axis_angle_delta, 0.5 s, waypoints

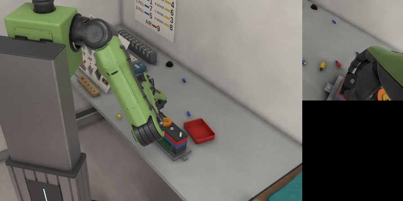R 314 -300 120, 5 13 -99, 74 -67 -5, 42, tips 13 17 124, 25 74 125, 5 74 124, -10 42 58. Base. Camera -887 -542 1085, 78 16 -60, 22 -98 2

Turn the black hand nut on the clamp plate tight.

rotation: -0.37 0.12 0.92 3.2; gripper: 4.5; thumb: 0.2 0.0 0.0; index: 0.0 0.2 0.0; middle: 0.2 0.3 0.1; ring: 0.0 -0.1 0.7
base: 0.0 0.0 0.0
